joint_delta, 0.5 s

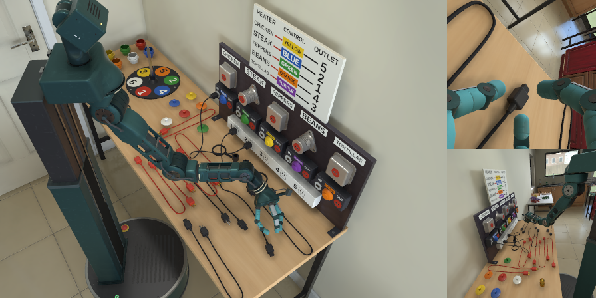R joints 9 28 69 -18 -52 115, 626 -233 66, 18 -83 -53, -79 -44 43, 39, tips 0 -28 153, 24 14 152, -24 14 152. Torso joints 675. Base. Camera 362 -954 1308, 6 68 -73, 100 -8 1

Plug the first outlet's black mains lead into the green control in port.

R506520458487517519499t500500500i499500500m500500500
